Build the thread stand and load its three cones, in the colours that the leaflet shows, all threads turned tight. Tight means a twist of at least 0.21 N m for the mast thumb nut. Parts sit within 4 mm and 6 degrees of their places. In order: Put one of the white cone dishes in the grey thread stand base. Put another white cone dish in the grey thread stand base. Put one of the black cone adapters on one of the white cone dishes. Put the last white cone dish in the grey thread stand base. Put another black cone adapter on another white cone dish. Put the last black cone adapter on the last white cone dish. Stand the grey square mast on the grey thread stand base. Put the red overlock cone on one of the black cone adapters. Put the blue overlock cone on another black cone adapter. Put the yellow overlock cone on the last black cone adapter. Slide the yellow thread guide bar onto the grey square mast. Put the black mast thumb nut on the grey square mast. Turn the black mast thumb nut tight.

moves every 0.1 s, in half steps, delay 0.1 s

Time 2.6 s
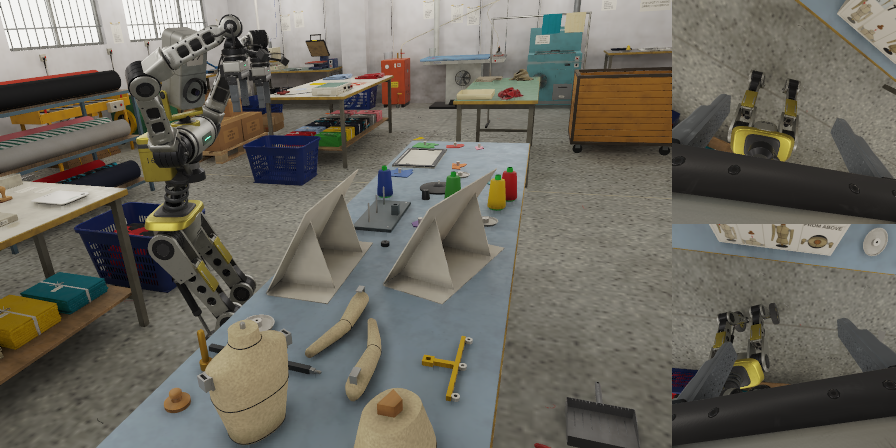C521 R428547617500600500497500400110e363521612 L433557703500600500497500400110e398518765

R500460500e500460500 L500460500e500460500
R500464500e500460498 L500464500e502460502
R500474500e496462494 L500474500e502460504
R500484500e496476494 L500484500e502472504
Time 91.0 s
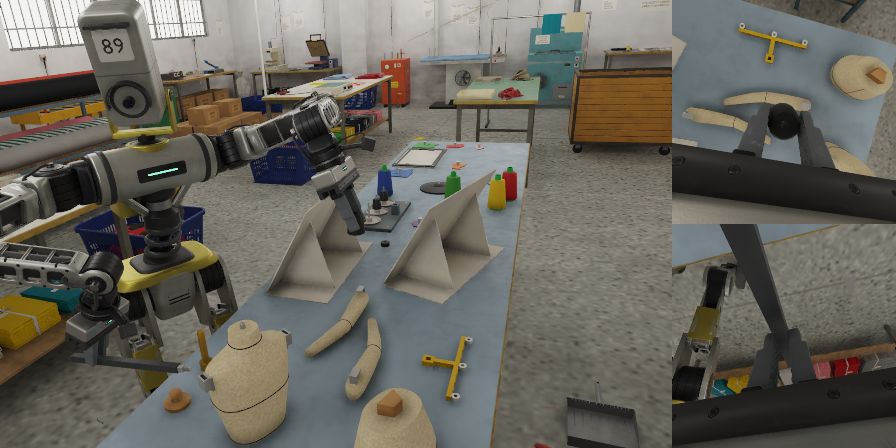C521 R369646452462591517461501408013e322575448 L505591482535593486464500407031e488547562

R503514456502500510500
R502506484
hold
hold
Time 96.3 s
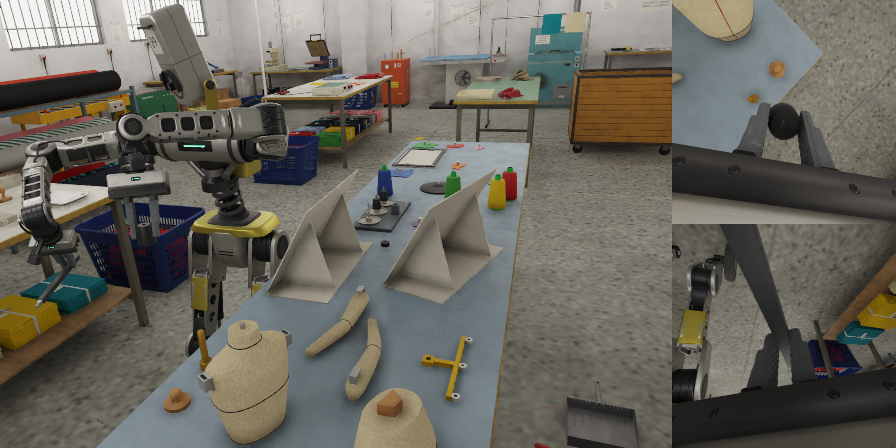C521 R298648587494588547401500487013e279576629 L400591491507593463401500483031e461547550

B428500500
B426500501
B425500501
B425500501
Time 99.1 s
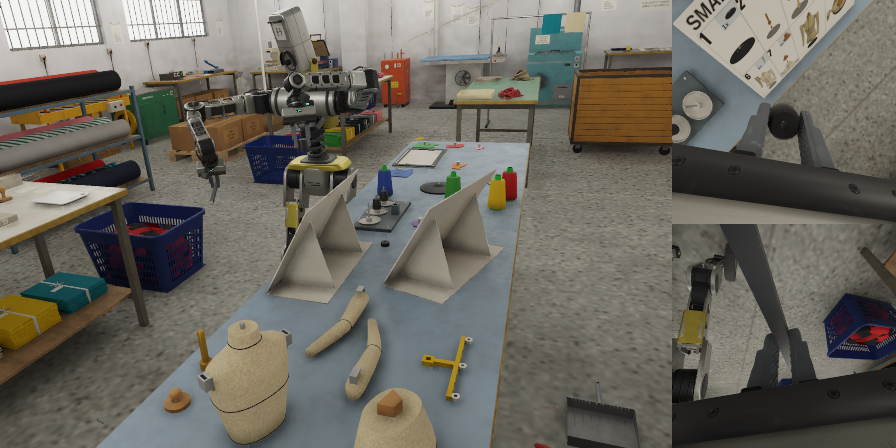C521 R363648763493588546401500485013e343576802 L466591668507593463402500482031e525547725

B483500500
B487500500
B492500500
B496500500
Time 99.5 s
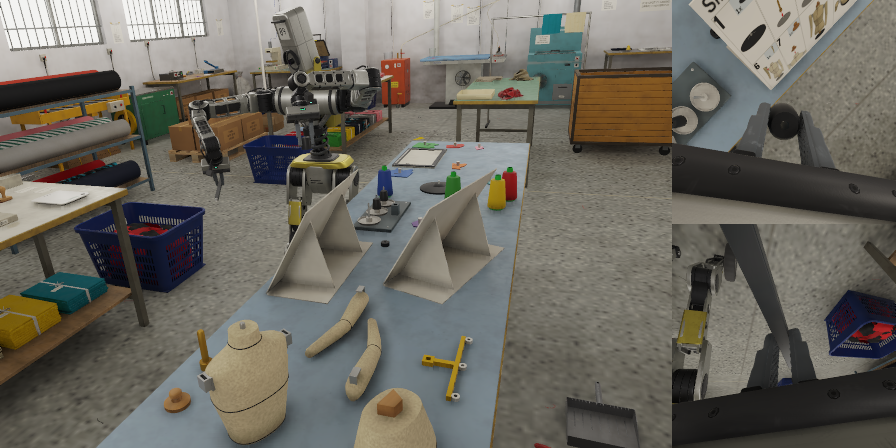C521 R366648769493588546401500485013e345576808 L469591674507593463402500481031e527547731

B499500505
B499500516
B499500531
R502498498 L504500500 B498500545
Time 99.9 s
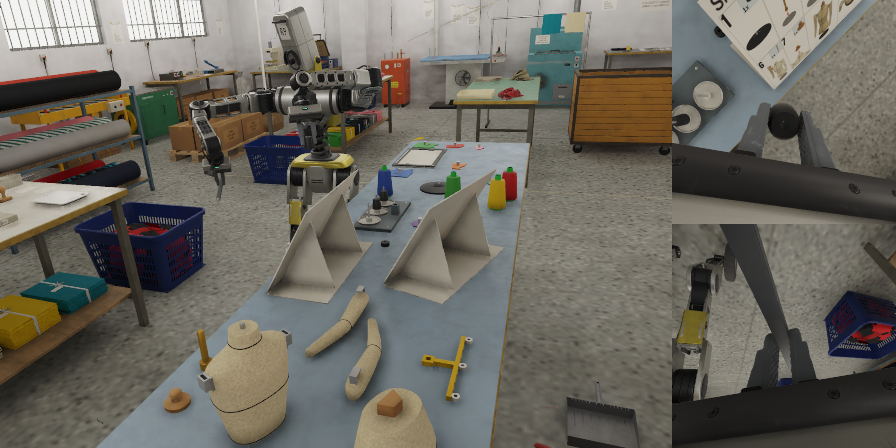C521 R368649767492588546402500482013e346576802 L474591675508593463402500478031e532547734

L504500500 B497500556
R502498498498498500500 B496500564
L502498502 B496500569
B496499572
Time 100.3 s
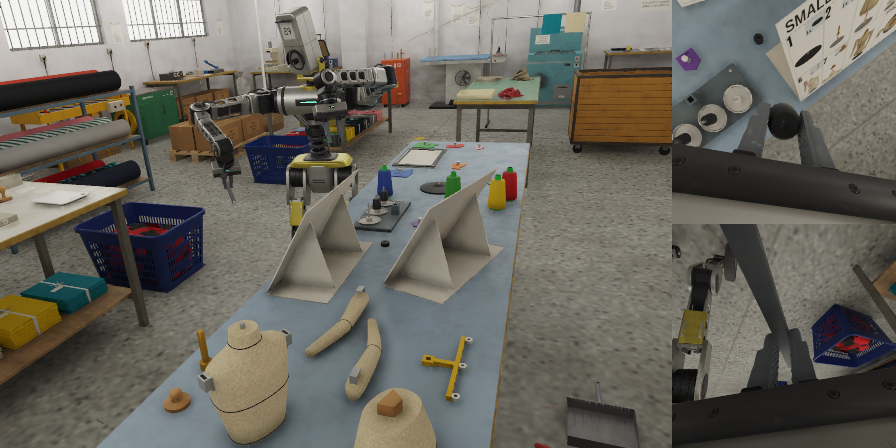C521 R381648751484588544406500465013e354576781 L502591679514593465408500462031e550547749

L502500500 B496499572
R500500500 B496500568
B497500561
B497500551
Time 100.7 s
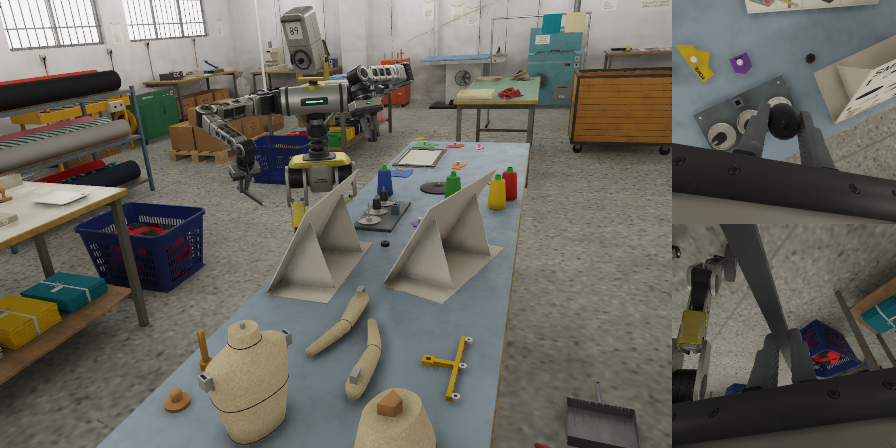C521 R400648735475588539416500446013e367576760 L534591691521593469418500443031e565547769

B498500539
L496500500 B499500525
R498500500 L496500498 B500500511
hold
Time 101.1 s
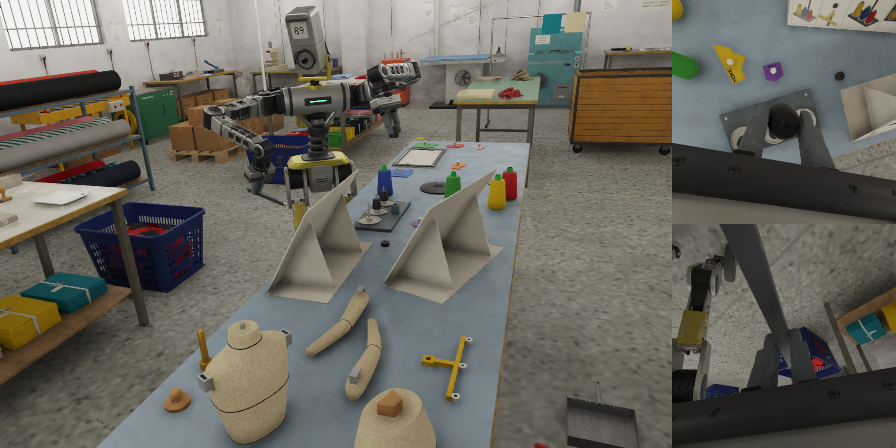C521 R411648729471588536422500437013e374576752 L548591699524593471424500435031e570547777

R498500502
R500500502500502500500
L500500500
hold
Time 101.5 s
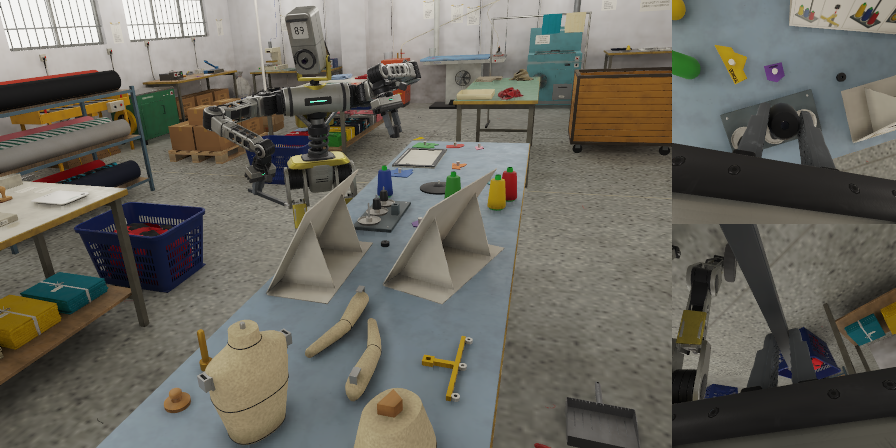C521 R410648730471588537422500438013e374576752 L547591699525593472424500435031e570547777

hold
R500498500
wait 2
L486530494
L468566489
L454598483500502500500
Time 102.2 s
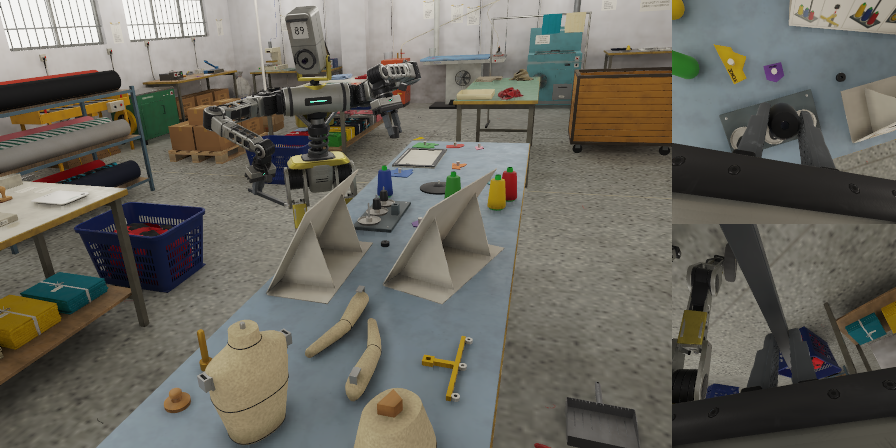C521 R411648730471588537422500438013e374576752 L545596698525593472424500435031e568550775

L446614481
L440622479500502500500
L440622479
L440622479498502500500
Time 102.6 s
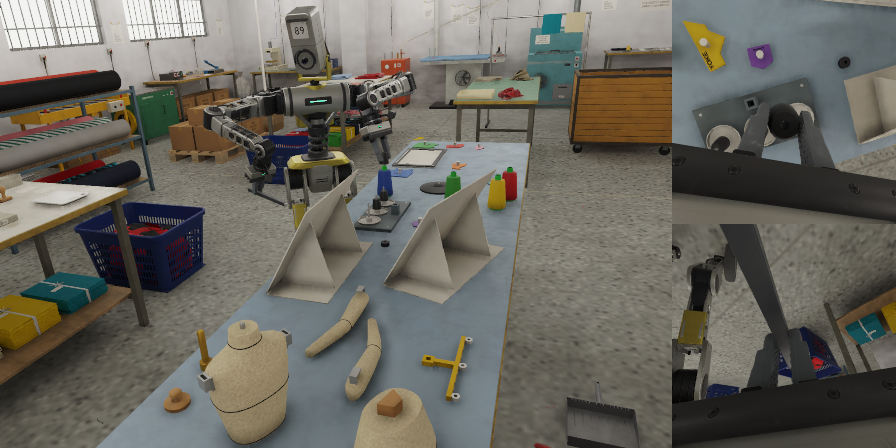C521 R411648730471588537422500438013e373576752 L533620694524593472424501436031e560562766

L444618479498504500500
L454596483
L468568489
L484534494
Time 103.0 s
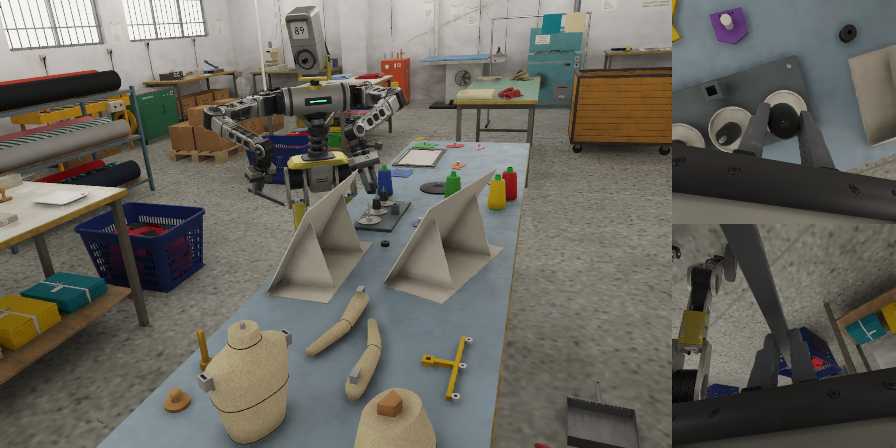C521 R411648729471588537422500438013e373576752 L522643690524593471422501437031e550574761

hold
hold
L500498500
L500500500
L500508502
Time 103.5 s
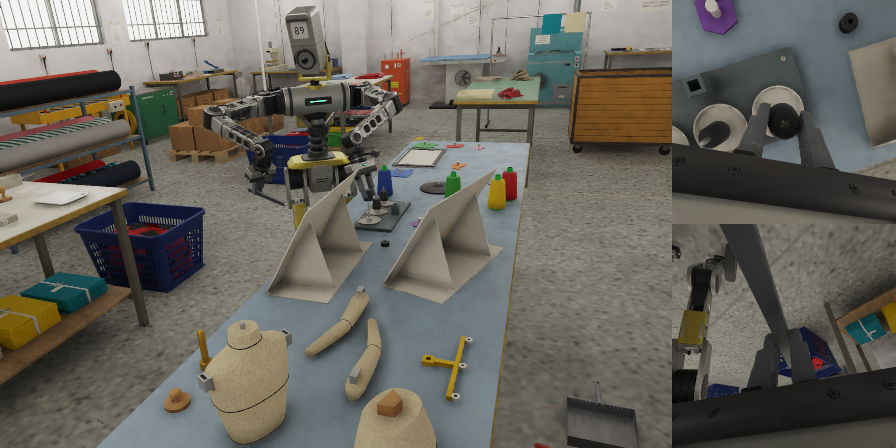C521 R411648730471588537422500438013e374576752 L521646689524593471422500437031e549574761

L500516502
L500522502
L500524500
L500534500
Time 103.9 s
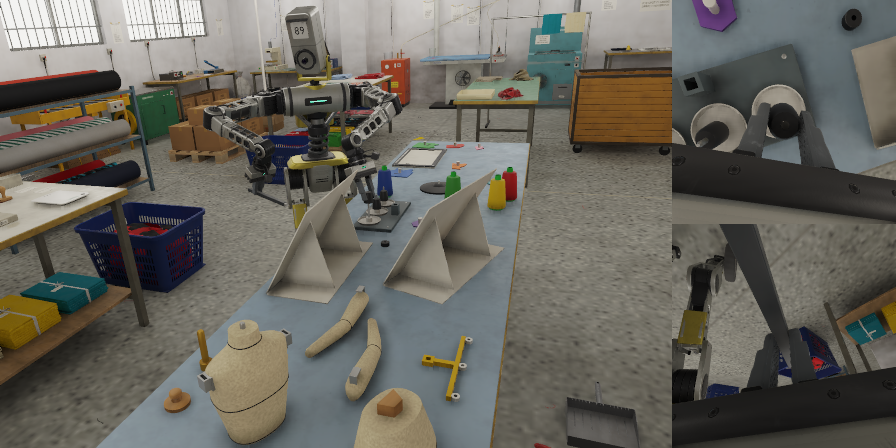C521 R411648730471588537422500438013e374576752 L521650690524593471422500437031e548577761

L500544500
L500548500
L500546502
L500536500
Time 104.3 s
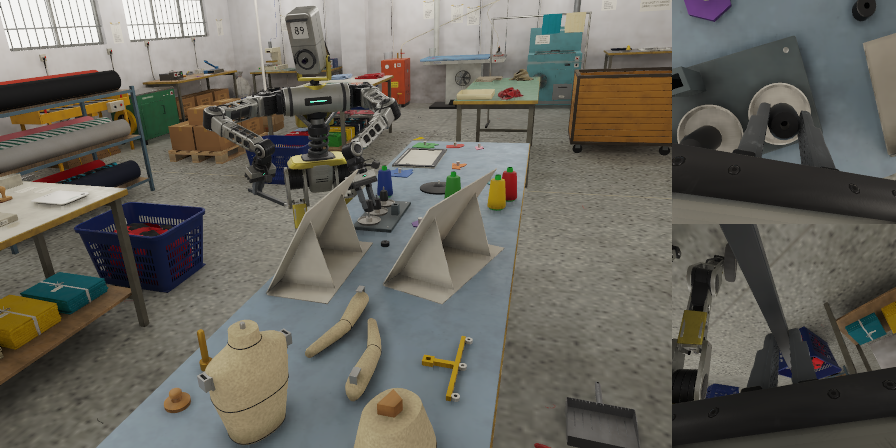C521 R411648730471588537422500438013e374576752 L521659690524593471422500437031e546583761

L500522500
L500510500
hold
hold
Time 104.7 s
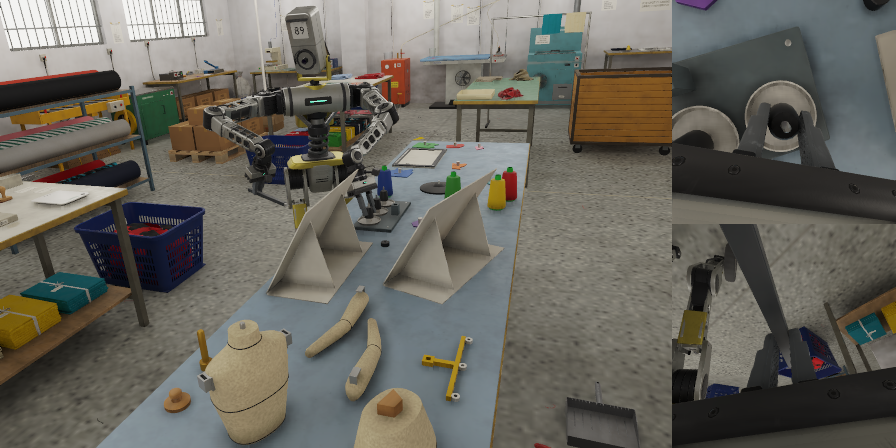C521 R411648730471588537422500438013e374576752 L521663690524593471422500437031e545585761

L500500500500500500520
R506498500498500498500 L500494502
R530488494492496494500 L492470510
R560476487484492486500 L486438518
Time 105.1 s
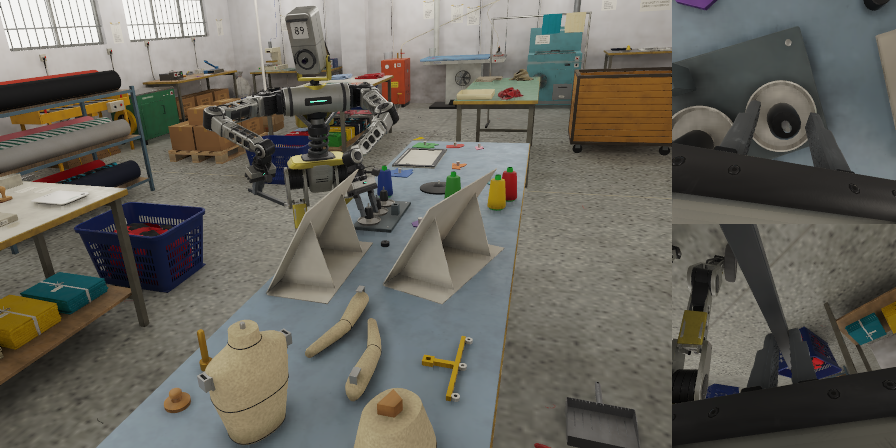C521 R412648729472589536422500438013e374576752 L521662690524593471422500437051e546583761

R594466480476490480500 L488406520
R616460474472488474500 L504392520
R627462466470486472500e542486471 L554424515498496498500
R631468462472486470500e550486471 L606468510494492494500e571466531
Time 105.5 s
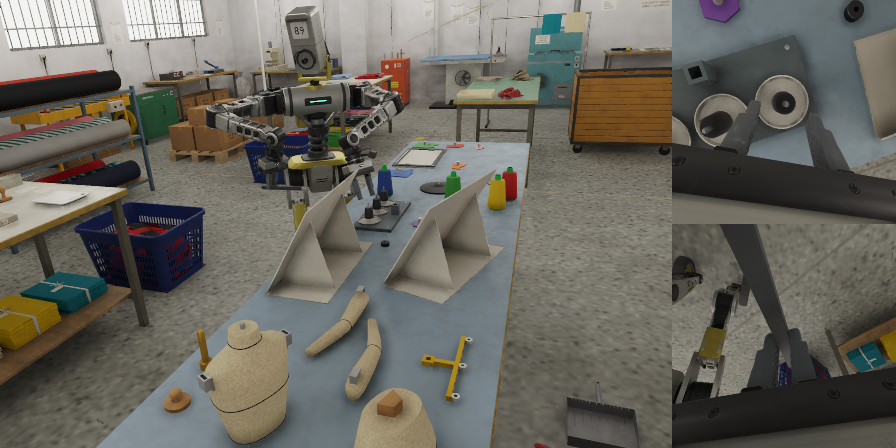C521 R433641724484597517427500431013e381573748 L520643694524592470422500437051e555571763

R631474458474486470500e556494471 L634494510494492494500
R631480452474488470500e558502473 L636498510494492494538
R629488448474488470500e564506473 L636500510494492494500
R629492446476488470500 L636500510494492492500
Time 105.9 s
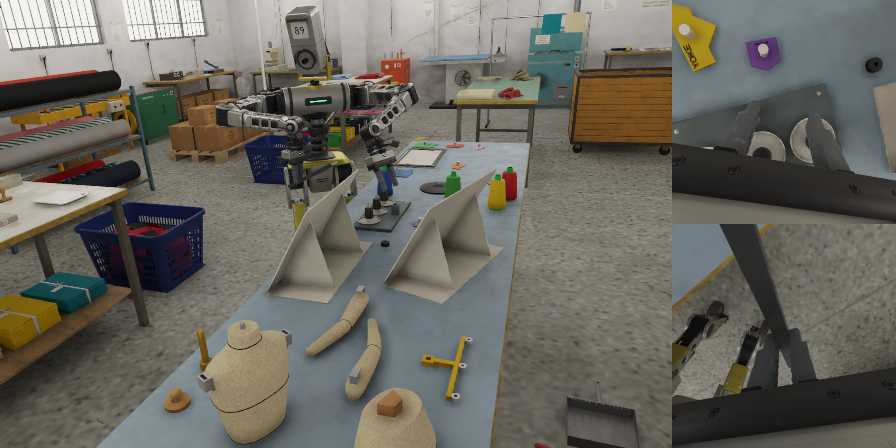C521 R461636715504600496435500424013e394573741 L549641696530589467427500432077e571568772

R629496444478488470500 L636498510494492492500
R629498444478488472500 L634498514492490492500
R631496448477488468500e572516489 L634498520492490492500
R633496458475488466500 L632498528494492492500
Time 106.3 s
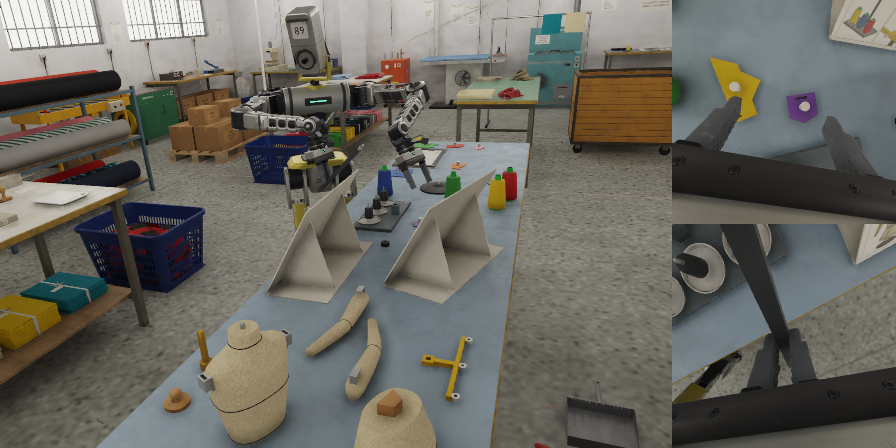C521 R490635703526595482442500419013e410577738 L578640699537586465431500427089e583568783

R636494474473486460500 L631498540494492492500
R640494494473484456500 L625498550492490492500
R638492512471482452500 L619498562492490492500
R634494528471482448500e544550511 L615498570494492492500e539498575
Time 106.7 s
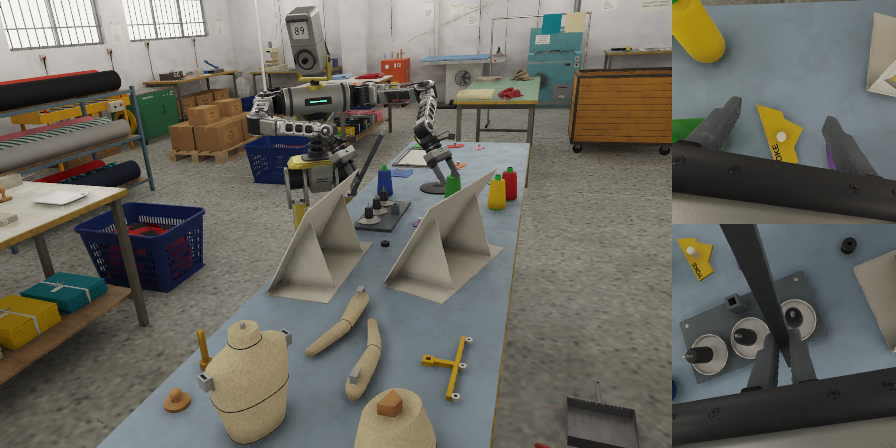C521 R520633700554578470451500413013e423585739 L606640708544582463436500423089e593570798

R627508536475482448500 L611500576494492492500
R611528536481484454500 L607498580494490490500
R568546523488490470500 L607500584494490490500
R526552510494496488500 L607498582494492492500
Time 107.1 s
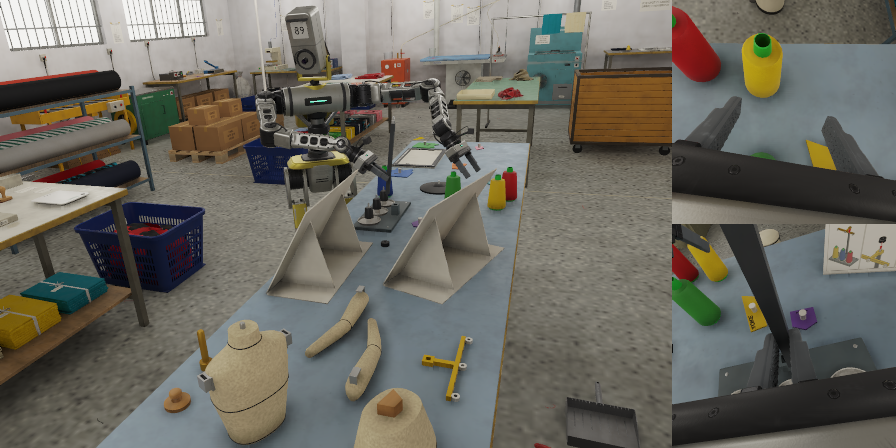C521 R545637707581550468463501407013e433599744 L630640725552577462441500419089e600571815

R502536502498498496500 L605498582494492492500
L599500576496492492500
R498502498 L575510559496494494500
L547518537498496494500
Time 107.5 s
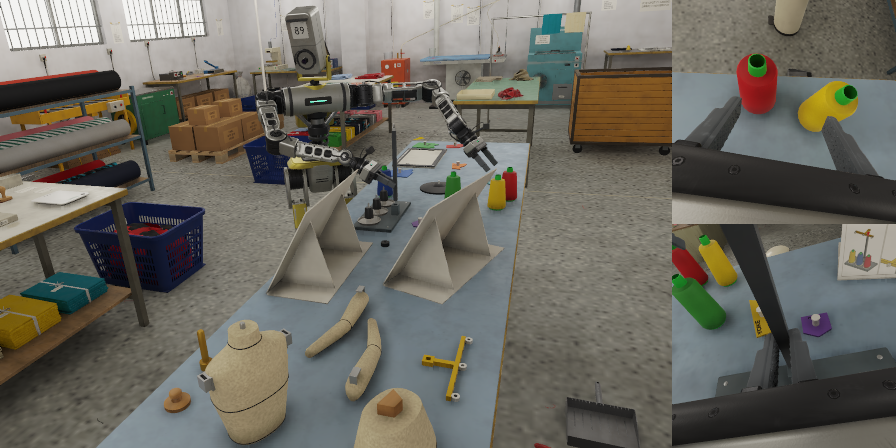C521 R547642708583547468464500407013e434602745 L652640743558572463446500416089e602573828

L520514518
L506504506500498500500
L500500500
hold
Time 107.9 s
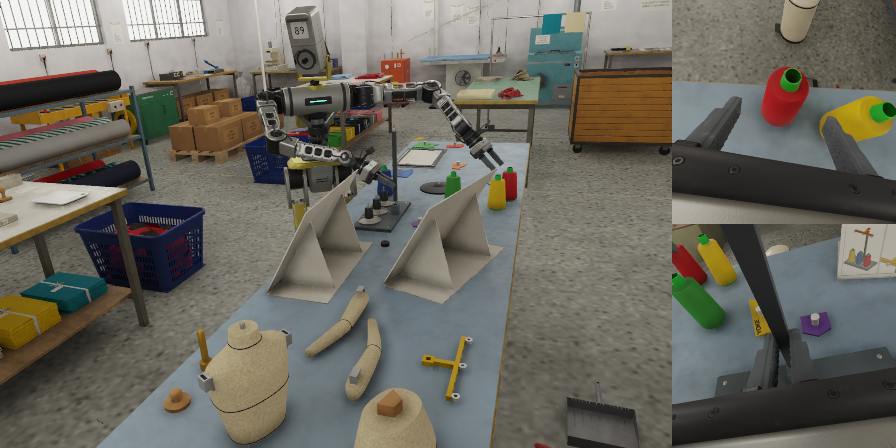C521 R547642707583547468464500407013e434602745 L656642746560571463447500415089e602574829

hold
hold
R500510500 L518524486
R498522500 L538548471
R500526498 L544554469
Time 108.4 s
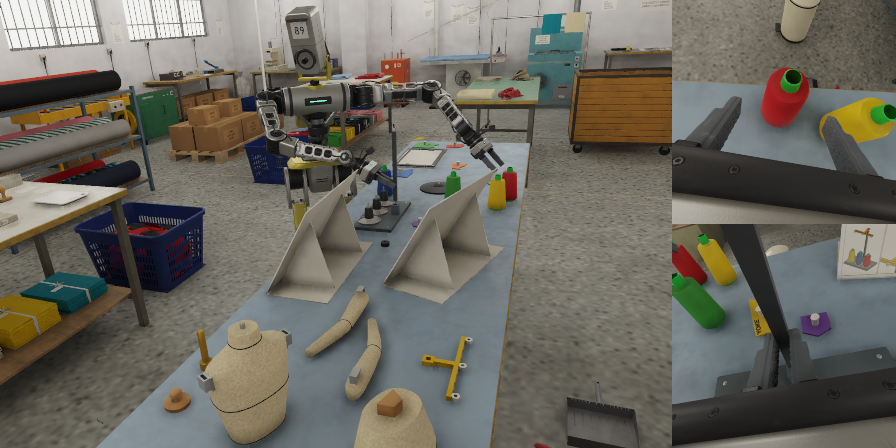C521 R547644707583547468464500407013e434603746 L659646744560571463448500415089e601575821

R500520498 L540546473
L534538479
L528534482
R500500500 L518520488
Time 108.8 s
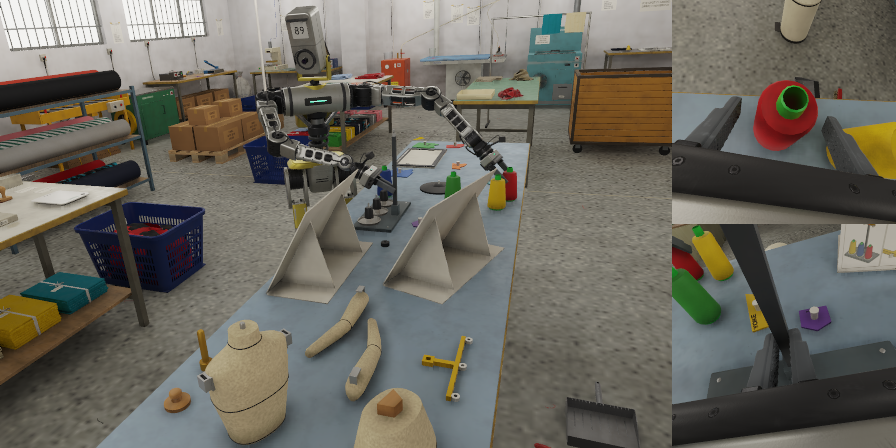C521 R547647707583547468464500407013e435604746 L667656739560571463448500415089e597581808

L506506496
L502500500
L500500500500500500460
L500500500500500500460
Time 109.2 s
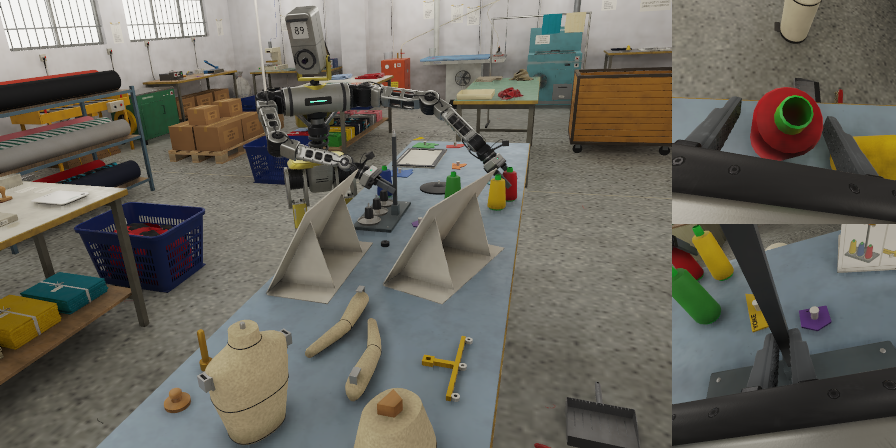C521 R547647707583547468464500407013e435604746 L669657738560571463448500415089e597582807

L500500500500500500460
L500500500500500500460
L500500500500500500490
L500500500500500500490
L500500500500500500490
hold
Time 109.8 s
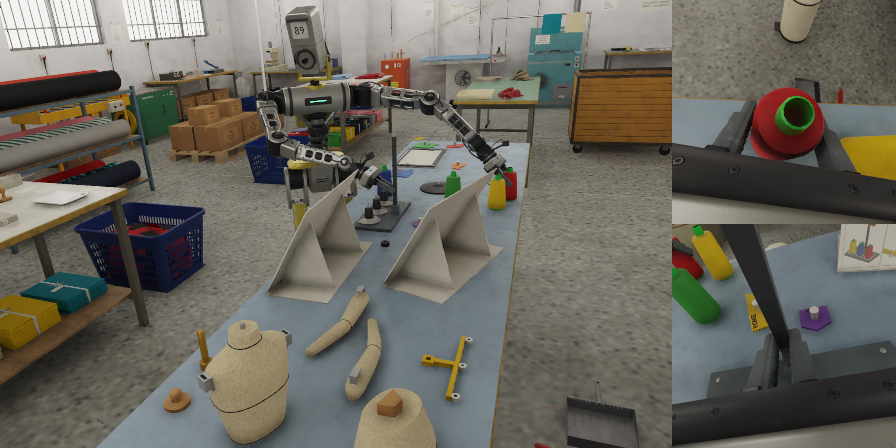C521 R547647707583547468464500407013e435604746 L669658738560571463448500415059e597582807

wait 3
R500512500
R500528500
R500536500
R500534500
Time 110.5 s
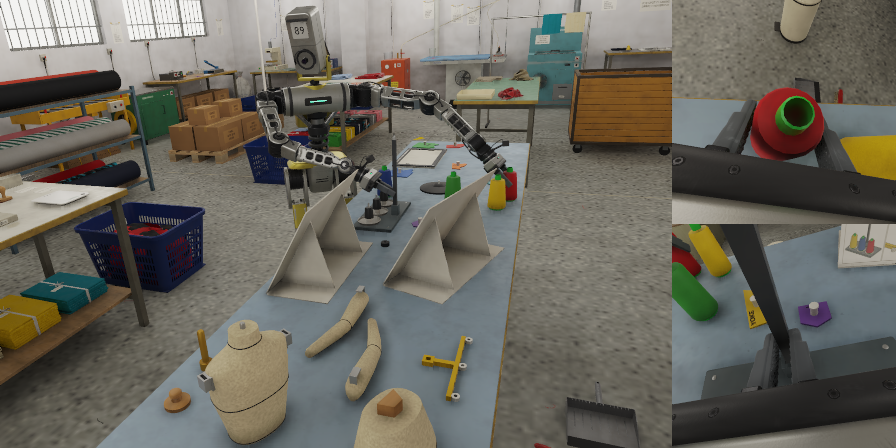C521 R547652707583547468464500407013e436606748 L669657738560571463448500415059e597582807

R500524500
R500516500
hold
hold
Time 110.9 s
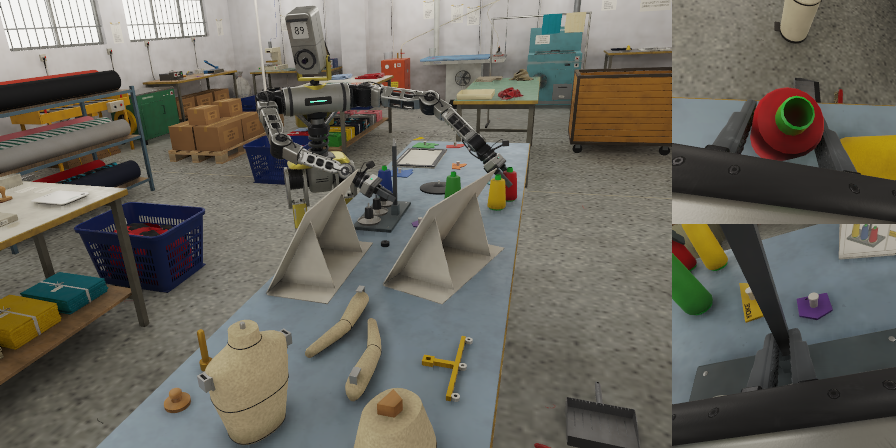C521 R547656707583547468464500407013e437607749 L669658738560571463448500415059e597583807

R500502500
hold
R500502500500500500519
hold
R496498502 L500494500
R476484512 L500468500500498498500
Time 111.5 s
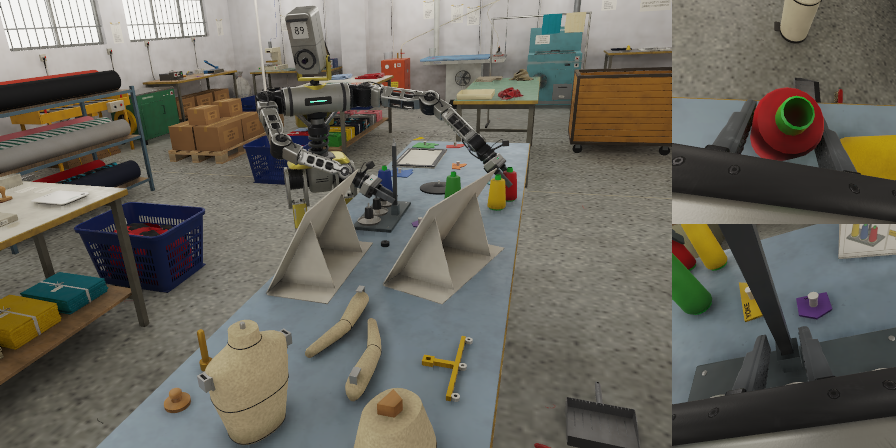C521 R546656707583547468464500407032e437607749 L669657738560571463447500415059e597582807

R454466525502498502500 L498436502498494496500
R457446549502490504500 L492408502494482490500
R475432572502482508500 L488394502492466484500
R486438594502474512500e466444471 L474388492492462482500
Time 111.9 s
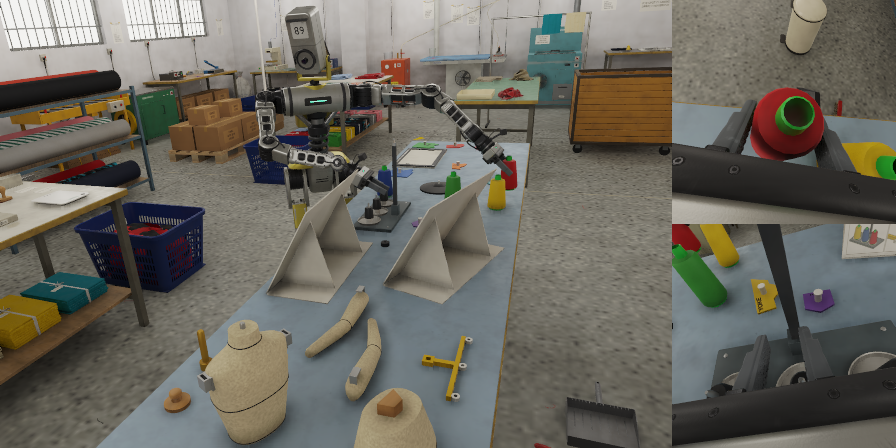C521 R539646717583550474470500404032e423606745 L667640738569566470460500409059e599574813

R486452616504468516500e478434470 L452388479496464488500
R484472632504464520500 L427400463498470498500
R484492640502460520540 L409418451502478508500
R482506640500460520540 L399438442504488518500
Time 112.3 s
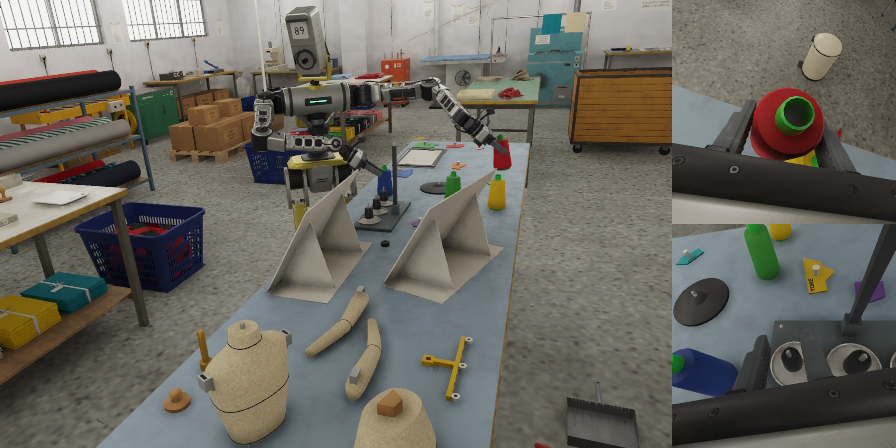C521 R535639744580560496495500400041e420595741 L653618731576563485481500402059e598567809

R482514640500460520540 L391454436504496524500
R484518620498466518517e530476496 L385464434506502526500e469468440
R487518588498474514500 L381472434506508526500e465470441
R493512552500484508500 L379476434504510522500
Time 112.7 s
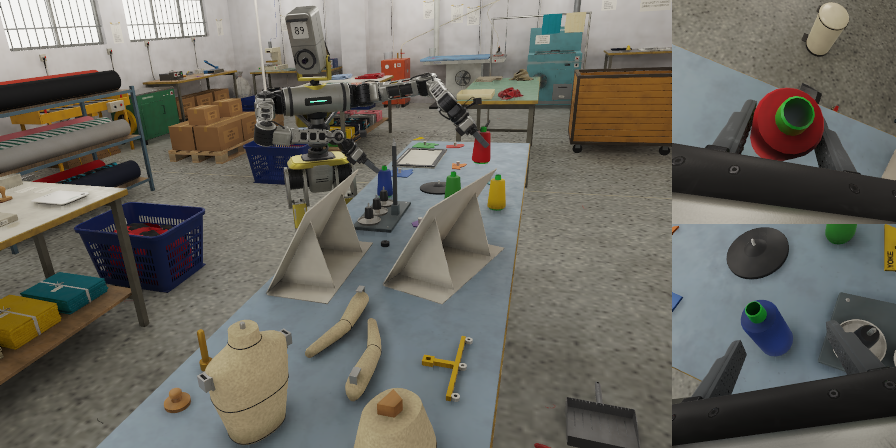C521 R532642769570570514520499402088e425591740 L629610717563577487480500402059e591561796

R496506522 L379480438504514520500
L377482438504516518500
R500500500 L377486440504518516500
L377492442504520514500
